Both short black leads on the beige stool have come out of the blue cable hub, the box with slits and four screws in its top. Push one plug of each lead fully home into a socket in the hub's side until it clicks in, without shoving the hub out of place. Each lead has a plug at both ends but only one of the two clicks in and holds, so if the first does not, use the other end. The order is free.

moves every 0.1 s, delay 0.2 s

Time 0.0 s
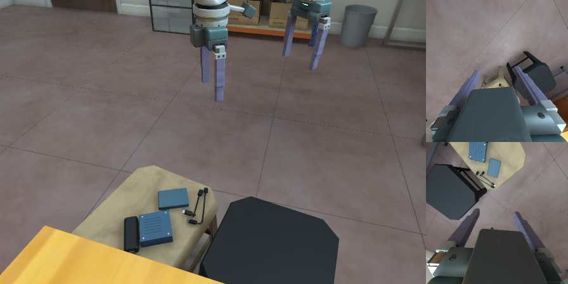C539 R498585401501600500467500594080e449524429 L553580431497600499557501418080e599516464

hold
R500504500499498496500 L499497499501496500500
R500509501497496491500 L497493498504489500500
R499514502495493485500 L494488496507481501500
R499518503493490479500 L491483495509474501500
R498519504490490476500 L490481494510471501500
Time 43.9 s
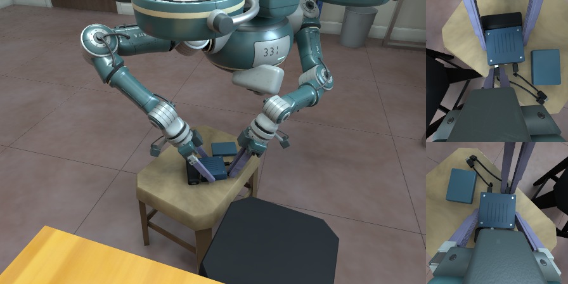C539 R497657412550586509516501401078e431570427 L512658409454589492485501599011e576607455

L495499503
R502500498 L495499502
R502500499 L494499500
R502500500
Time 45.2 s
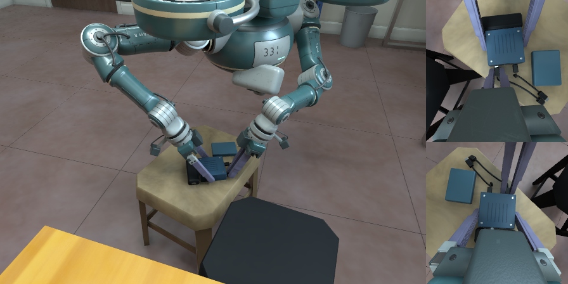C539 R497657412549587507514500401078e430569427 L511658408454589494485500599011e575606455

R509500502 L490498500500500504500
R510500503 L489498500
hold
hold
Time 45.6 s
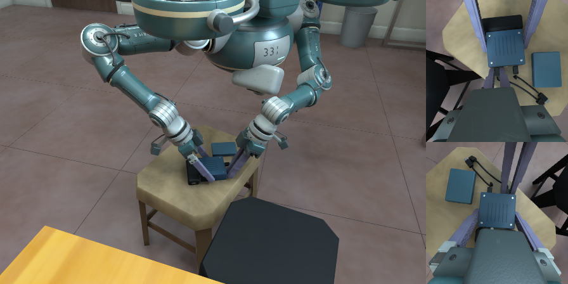C539 R497657412548587507514500401078e430569427 L511658408453588494485499599011e574607455

hold
R507501502 L491499501499500503500
R504501501 L494499501499500502500
R501500501 L497500501499501501500
R499500501 L499500501500501500500
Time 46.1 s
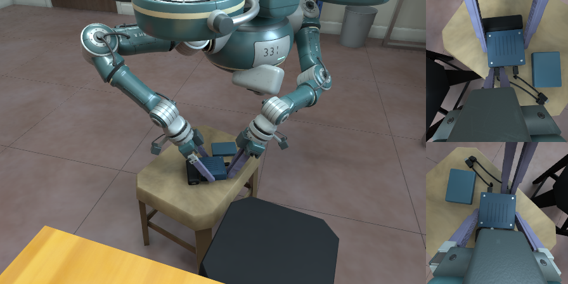C539 R497657412548587507513500401078e430569427 L511658408454588493485500599011e574607455

R499500500 L501500501
R499500499 L502501500500500499500
L502501500
hold
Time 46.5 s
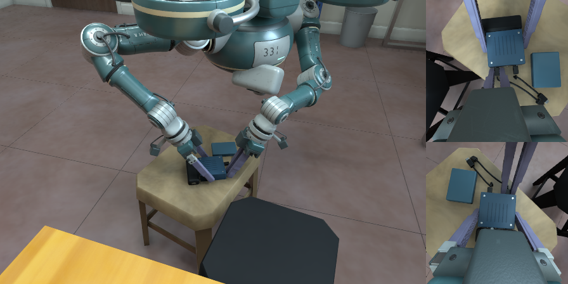C539 R497658412550586508515500401078e430569427 L510658409454588493486500599011e575607455

hold
L501501500
R500500500500501500510 L500501500500500500510
L500501500500500500509
R500500500500500500500
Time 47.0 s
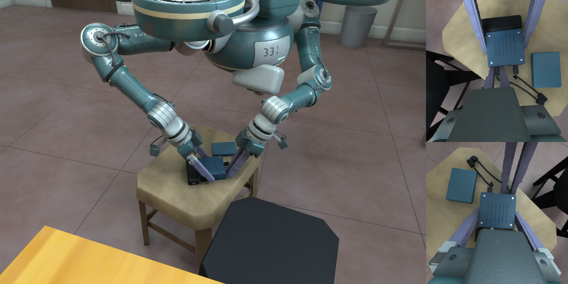C539 R497658412550586508515500401078e430569427 L510658409454588493485500599011e575607455

hold
hold
hold
R500499500 L500498500
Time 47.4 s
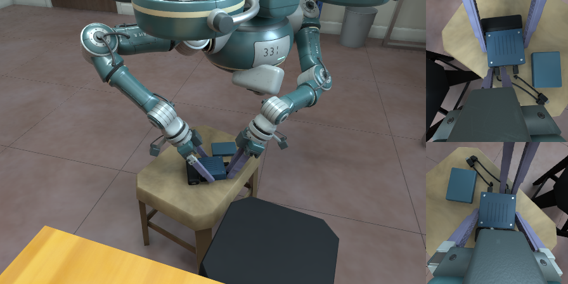C539 R497658412550586508515500401080e430569427 L511658409454588493485500599020e575607455

R497494500 L503493501
R493489499 L508485501
R490483498 L513478499
R488480498501500500500 L516472497500500500540
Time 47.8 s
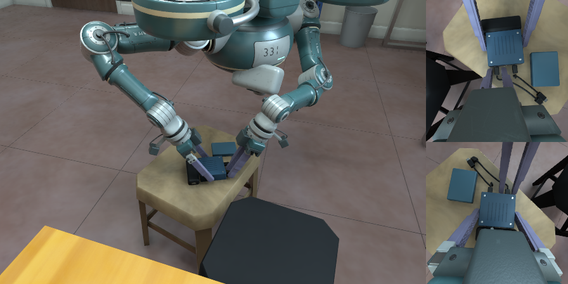C539 R496656412550586508515500401080e430568428 L511656409454588493486500599020e575607455

R490481498505500497500 L517470495501500500540
R494483498511500492500 L517469494501500500540
R495479498517499487500 L518469493500500500540
R495474497521499484500 L517470493500500500540
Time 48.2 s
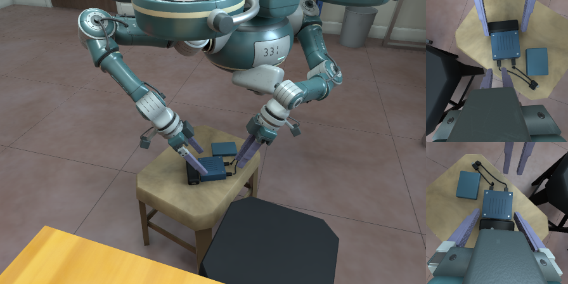C539 R492648411552585512515504401080e429562433 L518645407454588493485500599020e581603453

R498474498523500483500 L514476494500500500540
R501479499524500482500 L511482496500500500540
R504484501525501483500 L506490498500500500540
R505487502525502484500 L502496500500501500540
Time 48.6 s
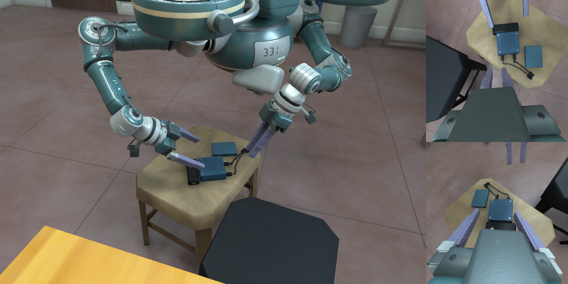C539 R490638410569564534519530406080e429567431 L525634405454588493485500599020e585597451

R506488504525504485500 L500500500500501500540
R505489505524506485500 L500501500500500500540
R505489507524508486500 L500501500500500500534
R505488509523509487500 L500500501
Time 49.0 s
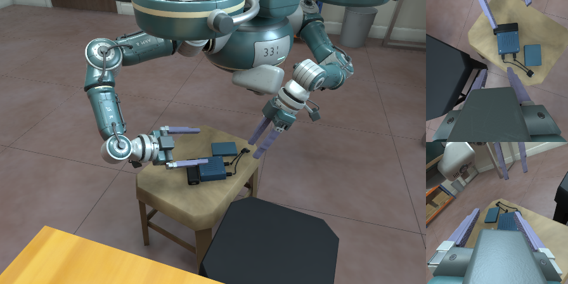C539 R492633411582530548526556421080e433576423 L526632405454588493486500599050e586595451

R505488512523511487500
R504489514523513488500
R503491517522516491500
R502493518521519494500
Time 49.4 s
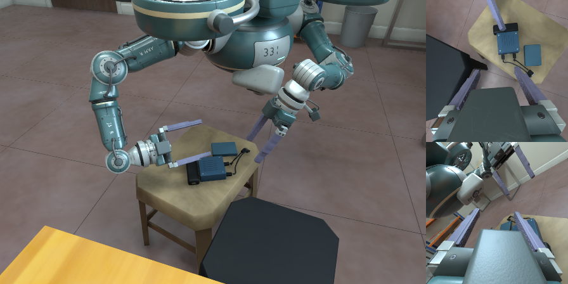C539 R494628415592498540528574439080e435582421 L526632405454588493486500599080e586595451

R502495519520521495500
R501498519518521496500
R501501519517522497500
R501503519517523498500
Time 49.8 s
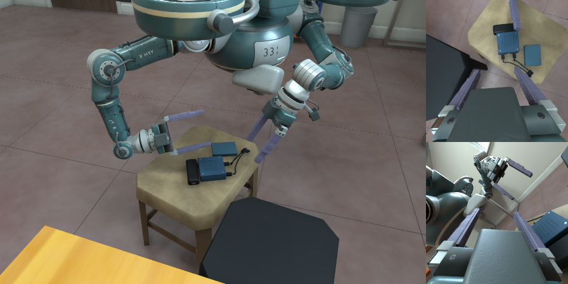C539 R495625423598481510522588457080e433582424 L526632405454588493486500599080e586595451

R501505520516524499500
R501507522515524499500
R501509523514524498500
R502510524514524498500
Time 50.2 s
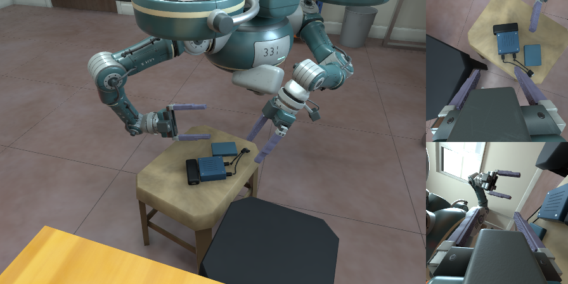C539 R495627431594481471512596473080e432586427 L526632405454588493486500599080e586595451

R504511525513525499500e507542532
R505512527513525499500e506539545
R505513528513525500500e507532555
R505514530513525501500e509524563
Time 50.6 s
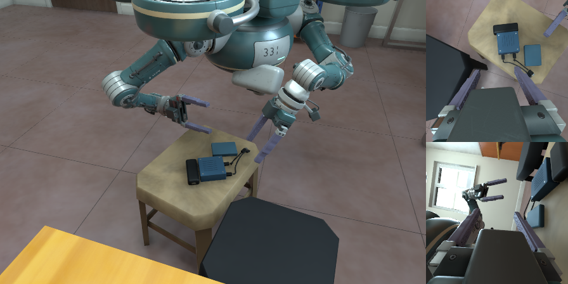C539 R496631441576488436507599490080e435603435 L526632405454588493486500599080e586595451

R507515534513524504500e512514570
R508515538514523507500e516504574
R510516541515523510500e523495575
R510518540514521510500e532494566
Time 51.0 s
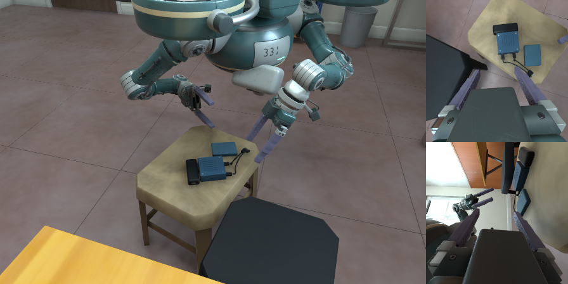C539 R499637454549504413503600506080e439614461 L526632405454588493486500599080e586595451

R511526530510514507500e533498545
R513536518505506503500e531504527
R513543509e531509516
R512544506501500500500e532510512 L499500498
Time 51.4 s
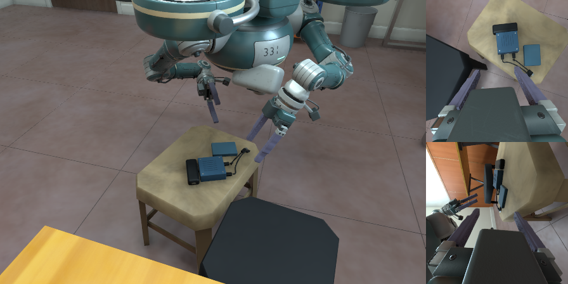C539 R503647469523523406495597523080e451612488 L526632405454588494486500599080e586595451

R510537505e530509509
R508529506
R505516504
hold
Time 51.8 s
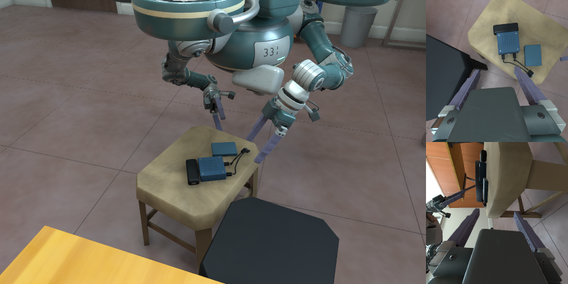C539 R508663472522523405495597523080e464616494 L526632405454588493486500599080e586595451

hold
hold
R500500500
R501500497499500500500
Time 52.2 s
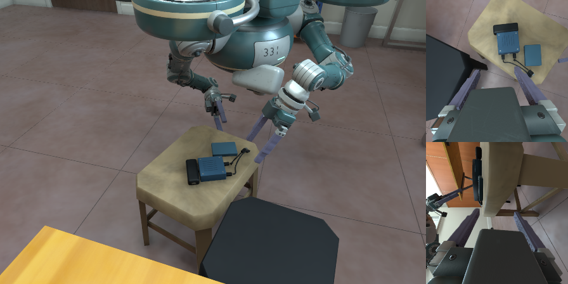C539 R509666472522524406495597524080e468617494 L525632405454588493486500599080e586595451

R503500491498500499500
R504500484496500499500
R505500478495500499500e498505494
R506500474493500499500e499505493
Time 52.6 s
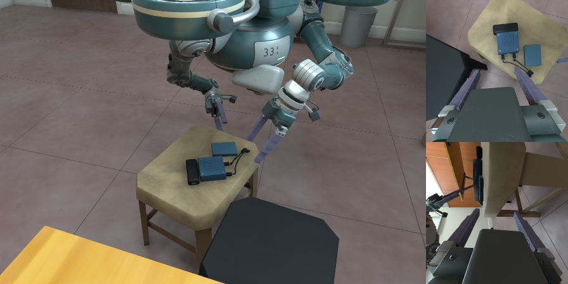C539 R509666470523522405496597522080e468618493 L526632405454588493486500599080e586595451

R506500474493500498500
R506500474492500498500
R506500474491500498500
R506500477491500498500
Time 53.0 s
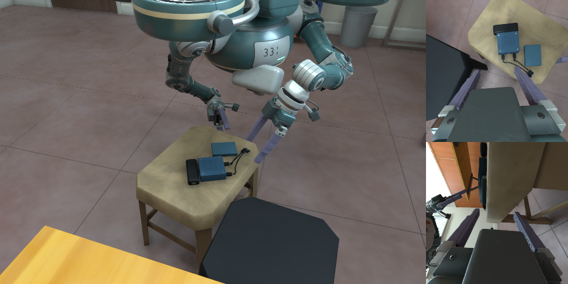C539 R512666460523513403498599512080e468620490 L525632405454588493486500599080e586595451

R505500482493500498500
R503500488496500499500
hold
hold
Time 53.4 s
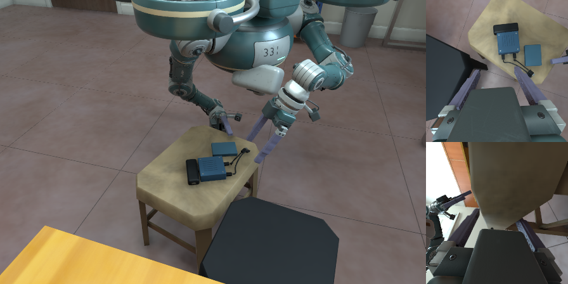C539 R514666451523501403500600501080e471624486 L526632405454588493486500599080e586595451

hold
R500500500500500500460
R500500500500500500460
R500500500500500500460
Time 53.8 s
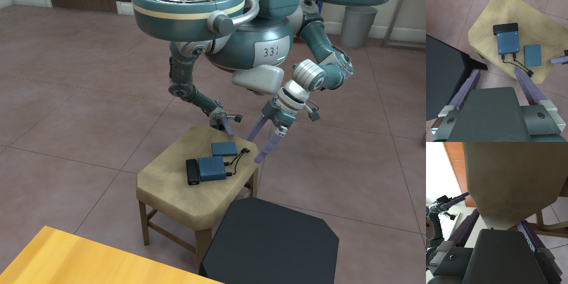C539 R514666450523500403500600500080e471625485 L525632405454588493486500599080e586595451

R500500500500500500460
R500500500500500500460
R500500500500500500460
R500500500500500500460
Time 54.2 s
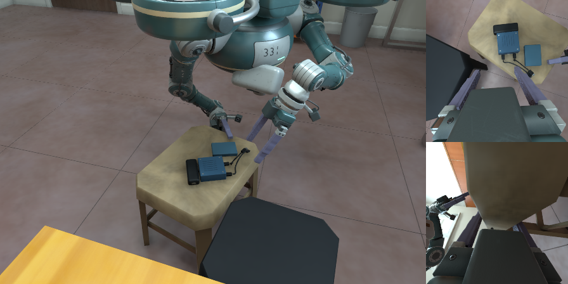C539 R514666450523500403500600500056e471625485 L525632405454588493486500599080e586595451

R500500500500500500490
R500500500500500500490
R500500500500500500490
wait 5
R497500496
R493500491500499500500
R489500484
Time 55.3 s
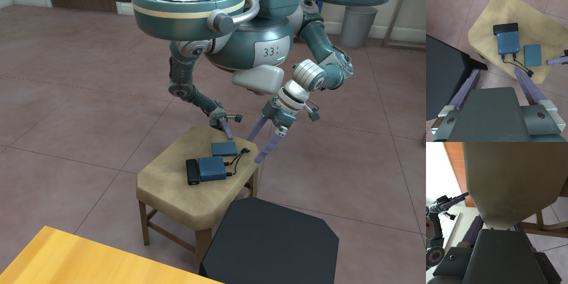C539 R514666450523500403500600500050e471625485 L525632405454588493486500599080e586595451

R485500479
R484500477500500500500
R484500478500500500500
R485500480500500500500
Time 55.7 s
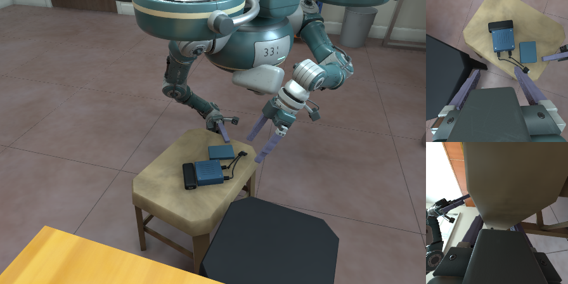C539 R510666445524500403500600500050e465625482 L526632405454588493486500599080e586595451

R485500480500500500500
R484500480500500500500
R484500478500500500500
R484500479500500500500e487498484
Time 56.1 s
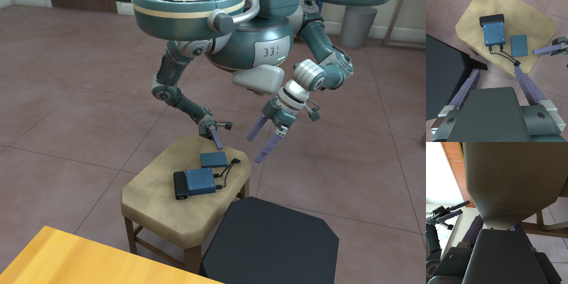C539 R504666436526500403500600500050e457623477 L526632405454588493486500599080e586595451

R485501479
R485501479500500500500
R485501479
R484501479500500500500
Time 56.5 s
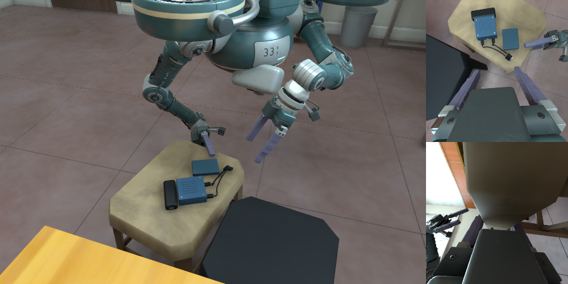C539 R498666428526500404500600500050e451622471 L526632405454588493486500599080e586595451

R484501479500500500500
R485501479
R485501479500500500500
R485501479
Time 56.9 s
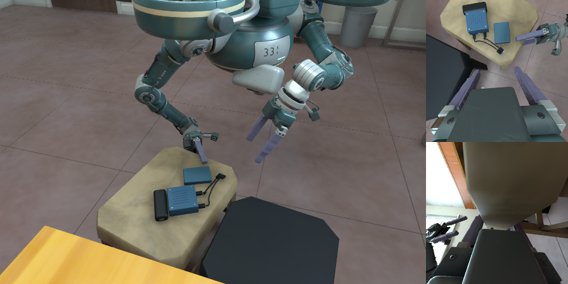C539 R492666419528500404500600500050e446620465 L526632405454588493486500599080e586595451

R484501479500500500500
R484501479500500500500
R484501479500499500500
R484501478
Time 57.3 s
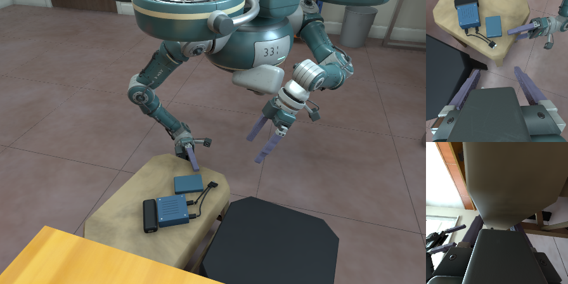C539 R486666411529500404500600500050e442617460 L526632405454588493486500599080e586595451

R485501479
R488501482
R491501487
R494501492500500500500
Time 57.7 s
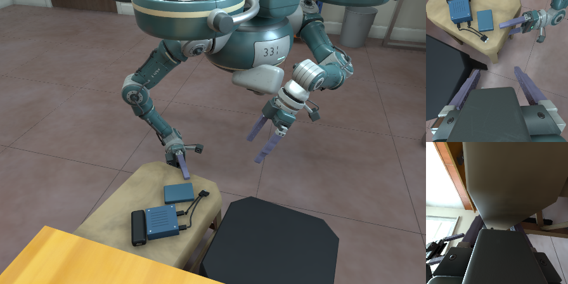C539 R480666402530500405500600500050e440615455 L525632405454588493486500599080e586595451

R496501496
hold
R499501499
hold
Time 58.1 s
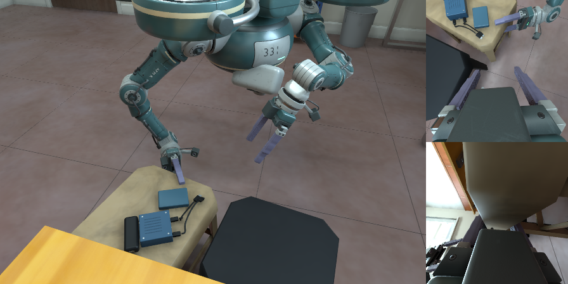C539 R477666399530500405500600500050e439614453 L526632405454588493486500599080e586595451

hold
R500501500
R501501500500500500530
hold
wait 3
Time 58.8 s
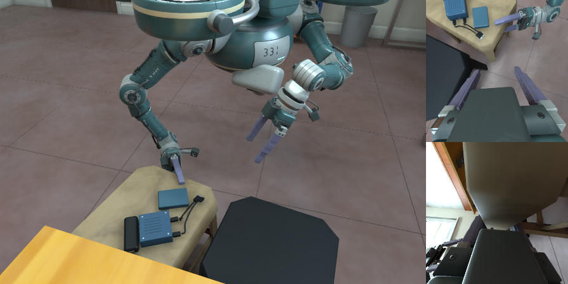C539 R477666399530500405500600500050e439614453 L525632405454588493486500599080e586595451

hold
R500500501
hold
R500500502
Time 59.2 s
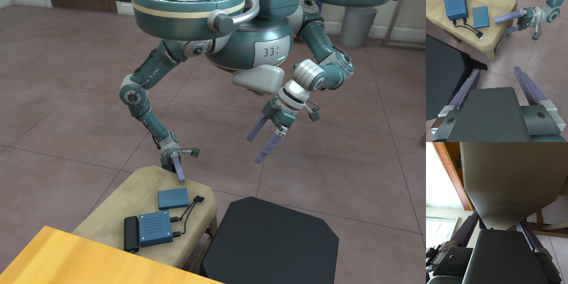C539 R477666398530500405500600500079e439614453 L526632405454588493486500599080e586595451

R498500507
R496500514
R493500523
R491500528
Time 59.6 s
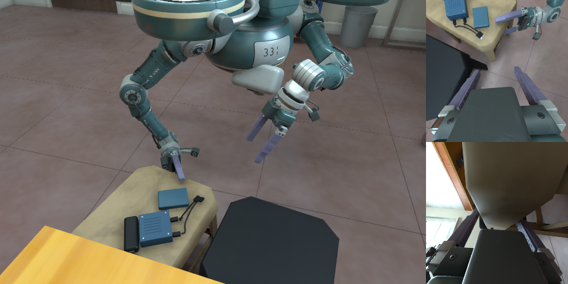C539 R477666400530500405500600500080e439614454 L526632405454588493486500599080e586595451

R490501530
R491500530
R491500530
R491500530e503502512
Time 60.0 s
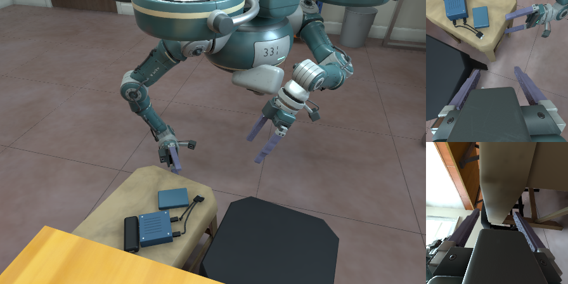C539 R474666410530500405500600500080e439614459 L525632405454588493486500599080e586595451

R492500525
R494500518
R497500510
hold
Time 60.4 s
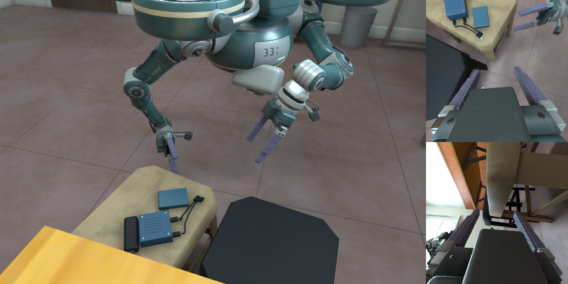C539 R470666422530500405500600500080e440614464 L526632405454588493486500599080e586595451

hold
hold
hold
hold
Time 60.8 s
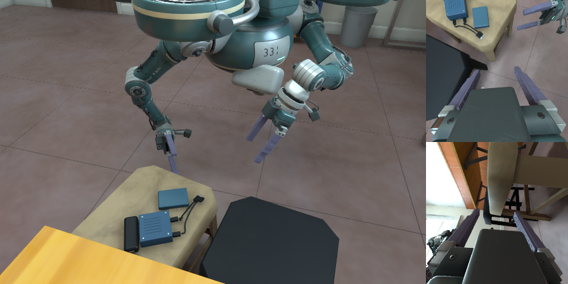C539 R469666425530500405500600500080e440614466 L525632405454588493486500599080e586595451

hold
hold
hold
hold
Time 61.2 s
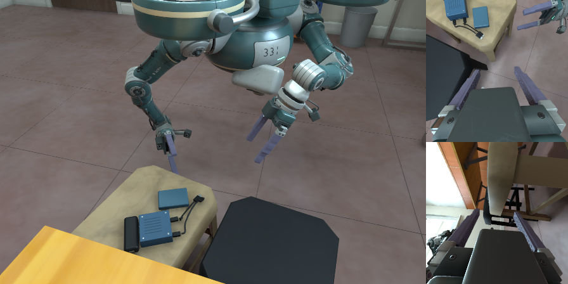C539 R469666425530500405500600500080e440614466 L525632405454588493486500599080e586595451

hold
hold
hold
hold
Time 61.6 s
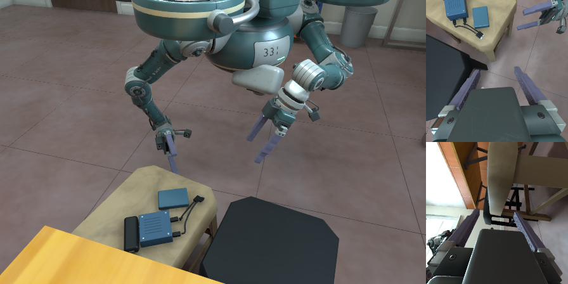C539 R469666425530500405500600500080e440614466 L525632405454588493486500599080e586595451

done
